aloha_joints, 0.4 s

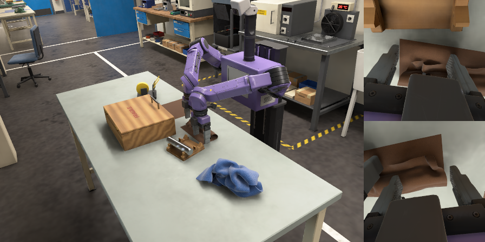R joints 132 -16 48 64 -1 -86 76, 497 108 924, 0 1 -100, 3 -100 -1, 84. L joints 133 41 44 97 -34 -88 66, 524 238 897, 0 0 -100, 3 -100 0, 84. Torso joints 624. Base. Camera 1118 1264 1644, -38 -79 -48, -88 47 -8
[2.323, 0.715, 0.767, 1.689, -0.585, -1.542, 1.152, 0.89, 2.298, -0.276, 0.830, 1.117, -0.023, -1.500, 1.323, 0.89, 0.624, 0.000, 0.000, 0.000]

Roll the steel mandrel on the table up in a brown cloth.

[2.318, 0.716, 0.767, 1.691, -0.591, -1.534, 1.151, 0.89, 2.293, -0.284, 0.826, 1.113, -0.025, -1.506, 1.325, 0.89, 0.624, 0.000, 0.000, 0.000]
